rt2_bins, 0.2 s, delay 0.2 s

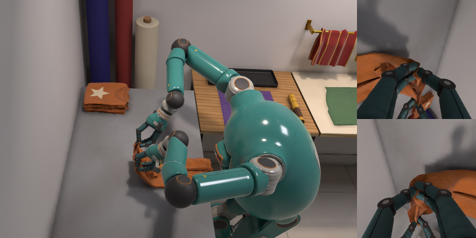R 483 -100 129, 56 23 -80, -82 -2 -58, 0, tips 0 -8 146, 12 5 147, -12 5 147. L 483 30 129, 57 -21 -80, 82 0 58, 0, tips 0 8 146, 12 -5 147, -12 -5 147. Base. Camera 484 1099 1290, -9 -76 -65, -100 5 9

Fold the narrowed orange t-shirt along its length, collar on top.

0 129 128 128 128 128 128 254 128 128 128 128 128 128 128 128 128 130 128 128 128 128 128 255 128 128 128 128 128 128 128 128 128 128 128 128
